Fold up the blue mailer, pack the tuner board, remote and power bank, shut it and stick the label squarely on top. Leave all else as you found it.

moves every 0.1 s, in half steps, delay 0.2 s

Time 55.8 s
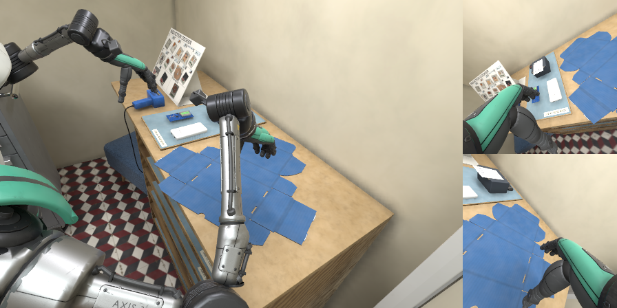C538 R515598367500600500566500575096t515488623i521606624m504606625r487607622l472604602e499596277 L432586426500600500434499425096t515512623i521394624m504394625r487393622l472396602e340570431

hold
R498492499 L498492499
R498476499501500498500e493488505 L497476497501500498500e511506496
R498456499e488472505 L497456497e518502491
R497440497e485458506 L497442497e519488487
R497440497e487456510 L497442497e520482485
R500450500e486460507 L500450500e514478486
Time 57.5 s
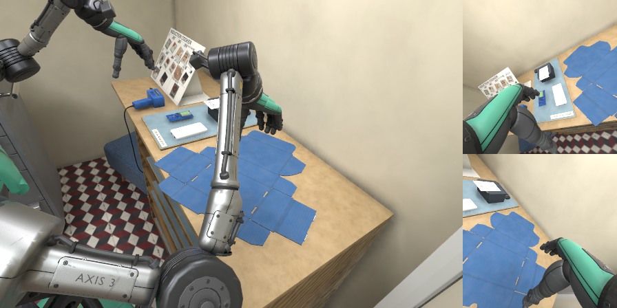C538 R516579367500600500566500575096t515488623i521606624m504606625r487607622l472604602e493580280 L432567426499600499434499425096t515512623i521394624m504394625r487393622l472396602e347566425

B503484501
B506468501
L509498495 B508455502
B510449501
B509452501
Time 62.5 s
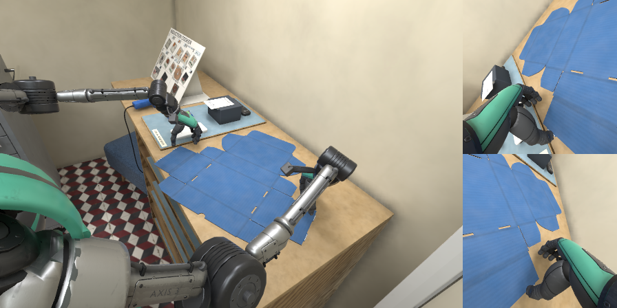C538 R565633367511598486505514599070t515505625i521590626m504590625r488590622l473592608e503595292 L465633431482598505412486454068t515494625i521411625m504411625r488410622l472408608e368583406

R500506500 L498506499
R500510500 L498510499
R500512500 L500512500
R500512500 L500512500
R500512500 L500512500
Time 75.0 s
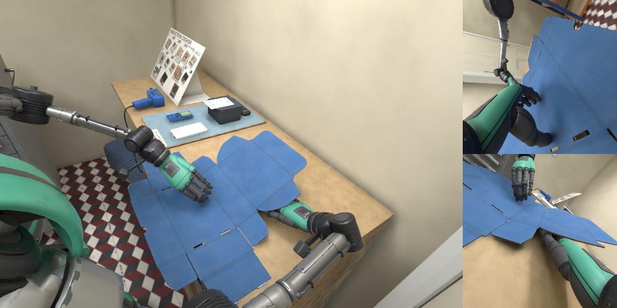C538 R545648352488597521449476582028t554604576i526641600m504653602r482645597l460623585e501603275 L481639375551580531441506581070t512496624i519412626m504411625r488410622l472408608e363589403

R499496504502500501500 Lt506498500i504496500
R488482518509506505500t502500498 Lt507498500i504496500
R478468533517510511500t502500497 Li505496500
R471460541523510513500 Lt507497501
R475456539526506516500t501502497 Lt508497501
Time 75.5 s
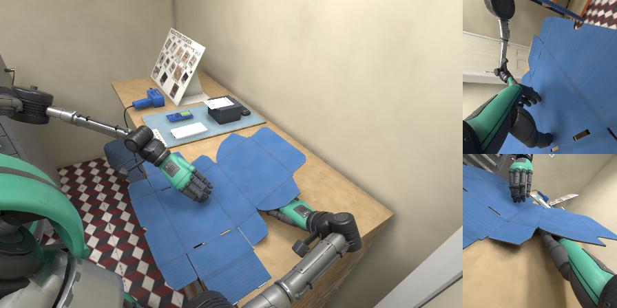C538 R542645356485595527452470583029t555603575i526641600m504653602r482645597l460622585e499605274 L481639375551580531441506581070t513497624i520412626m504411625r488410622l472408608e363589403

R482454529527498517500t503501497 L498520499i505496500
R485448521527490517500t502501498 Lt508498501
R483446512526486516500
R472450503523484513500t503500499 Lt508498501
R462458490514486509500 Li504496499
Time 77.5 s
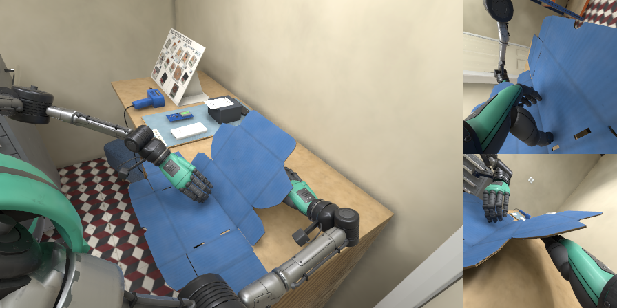C538 R544636366477587543460451578029t557603575i526641600m504653602r483645597l460622585e500602281 L481638376551580532441505581070t514496624i521411626m504411625r488410622l472408608e364589403

R504504501t499501500
hold
hold
Rt501500500
R503502503t501500500 Lt512497500
hold
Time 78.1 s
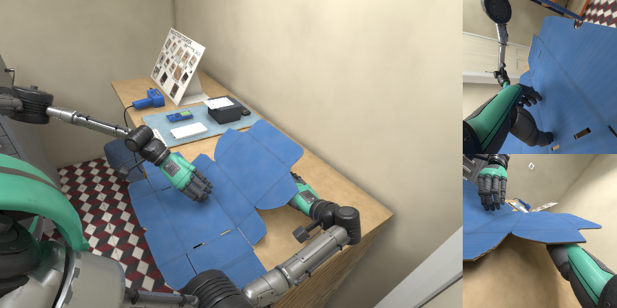C538 R546638366481589540461455580029t556604574i526641600m504653602r483645597l460622585e500602281 L481638376551580532441505581070t514496624i521411626m504411625r488410622l472408608e364589403

R503502503
Li502494499
R502502501t499500500
hold
L497514497
L497502497i502496500
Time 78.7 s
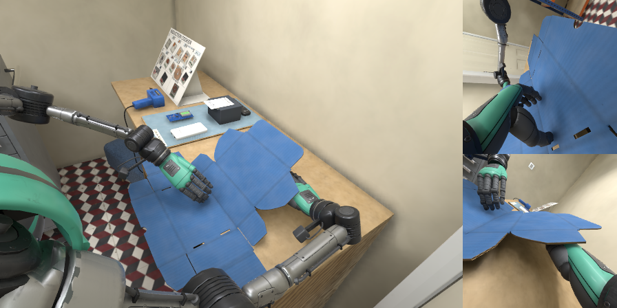C538 R546638366481589540461455580029t556604574i526641600m504653602r483645597l460622585e501602282 L481638376551580532441505581070t514496624i521409625m504411625r488410622l472408608e364589403

L494488508493494505500t512498500i502497500
L487476528485482509500i501500500
L478470549481472510500i499504500
L470468561480470512500t495501500i498504500e470472511
Rt501500500 L462472565480470512500t490502500e464470512
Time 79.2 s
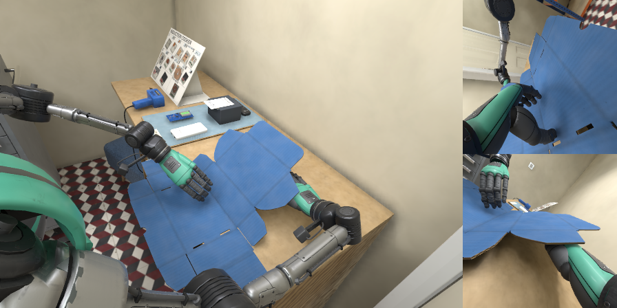C538 R546638366480589540461455580029t556604574i526641600m504653602r483645597l460622585e501602282 L479635379544584531435506576070t526494624i523406625m504411625r488410622l472408608e362586404

L455476567480470512500t491502500i499502500
Rt499501500 L449484565480470512500
L448490563480470512500t498501500
Rt499501500 L450500557480470512500
Rt501500500 L455508551481470513500
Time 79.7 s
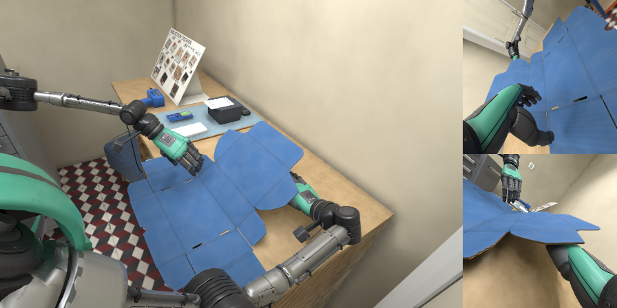C538 R546638366480589540461455580029t556604575i526642600m504653602r483645597l460622585e501602282 L468630396527593525416510554070t516495624i521411625m504411625r488410622l472408608e351580406

L460512545481470513500
Rt499500500 L470514540481470513500
Rt501500500 L475516537480470512500
Rt499500500 L482518532481470513500
L484518529483468512500
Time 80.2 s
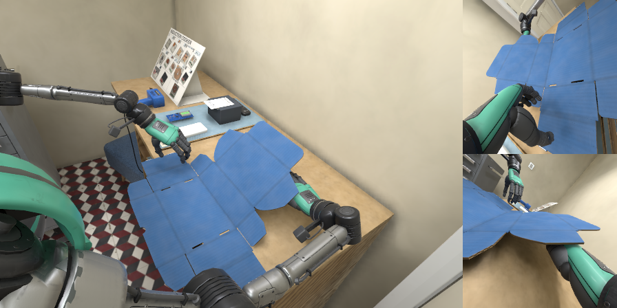C538 R546638366480589540461455580029t556604574i526642599m504653602r483645597l460622585e501602282 L457632408511598513404507528070t515496624i521411625m504411625r488410622l472408608e345578406

L488518527483470512500
L491520521485476509500
Rt501500500i501502497 L497520510
L499518502
L501516498
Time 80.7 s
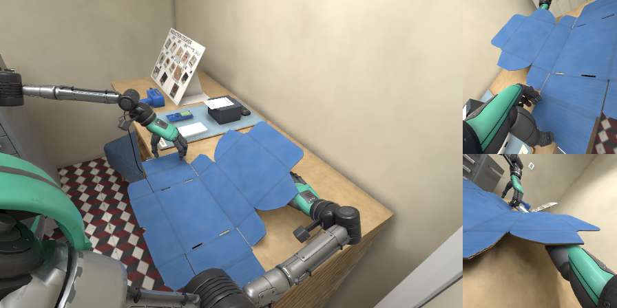C538 R546638366481589540461455580029t555604574i526642599m504653602r483645597l460622585e501602282 L453638414500600499400500504070t515496624i521411625m504411625r488410622l472408608e346579405

L498516499
L498522499
L497524500
Lt500498501m500498501
Lm500497501
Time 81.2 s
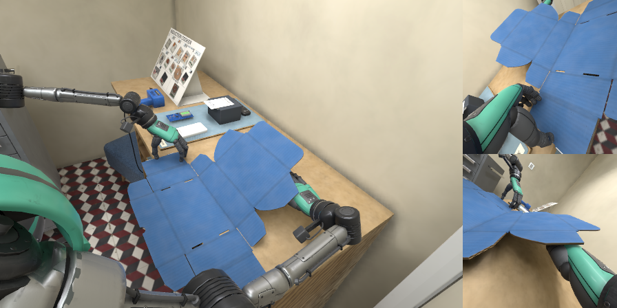C538 R546638366481589540461455580028t555604575i527641600m504653602r483645597l460622585e501602282 L454639414501600500400501503071t515498624i521411625m504413625r488410622l472408608e347580405

Lt499496501i500500501
Lm499496501
R487490503506496502500
R465472502516488508500 Lt499496500m499496501
R444458498523482513500 Lt500496500i500501500m500499501
R436452489520478514500 Lt500490500i500504500m500501500
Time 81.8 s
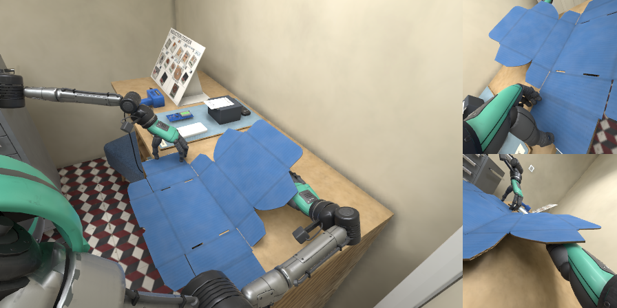C538 R543635366477587544459450577028t555604575i527641600m504653602r483645597l460622585e499603281 L454639414501600500400501503071t515497625i521411626m504412625r488410622l472408608e347580405

R434456479514478509500 Lt500485500i500507500m500503500
R429462470506480505500 Lt500487500i500506500m500502500
R422474462502486504500 Lt500490500i500504500m500501500
R420488455500490503500t501500499 Lt500492500i500503500
R420504452499494502500e452534432 Lt500494500i500502500m500500501
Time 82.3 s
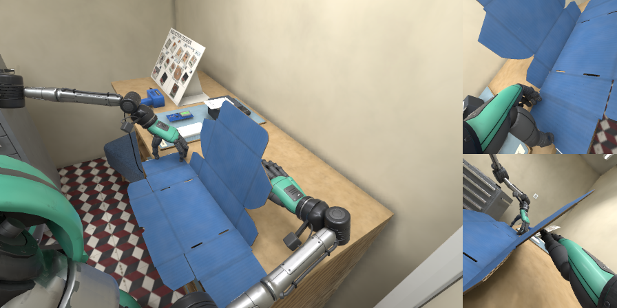C538 R525625360464580548451440564028t555604575i527641600m504653602r483645597l460622585e492611273 L454639414501600500400501504070t515497624i521412625m504413625r488410622l472408608e347580405

R423516452496498499500 Li500501500m500499501
R427530453494500498500t503499499 Lt500495501
R434542454494502495500 Lt501496501
R445546457491504492500t503499500 Li499500500
R461542465486506489500t504498501
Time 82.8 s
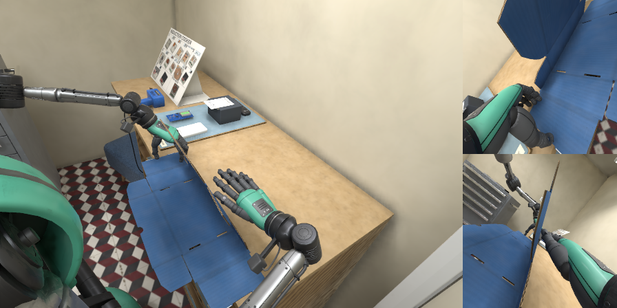C538 R505630347465582545450443565027t553605573i527641600m504653602r483645597l460622585e478618256 L454639414501600500400501504070t514497624i521412625m504412625r488410622l472408608e347580405

R475536474483506489500t504498501 L494524501499500502500
R482532478483504489500 Lt501497500
R489524485488502493500t504498501
R495514493t504498502
R507494511506498502500
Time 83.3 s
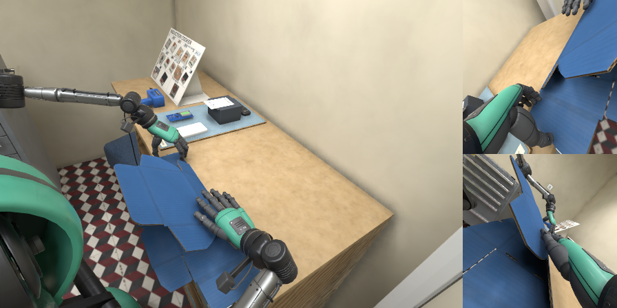C538 R499638339475590536449456574027t554605573i527641600m504653602r483645597l460622585e471618246 L454639414501600500400501504070t514497624i521412625m504412625r488410622l472408608e347580405

R523470532518494510500t503498503
R543452548524490515500t504497503
R558446555520490514500t504497502
R568452556511494509500t501499501
R575464554506498505500t502499500
